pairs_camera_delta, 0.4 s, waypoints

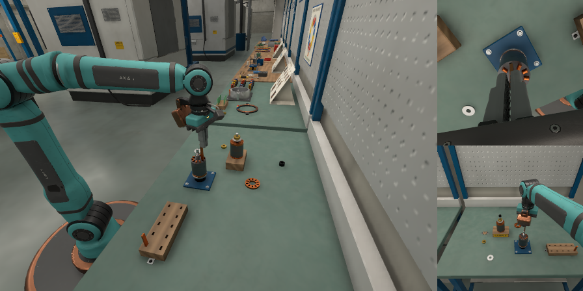R -53 -7 710, 4 85 52, -52 46 -72, 4. Camera 555, -3 -85 -52

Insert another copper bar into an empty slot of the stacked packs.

position x=+1 y=+19 z=+13 rotation rx=+0.5 ry=-0.5 rz=+0.8 grip=-4
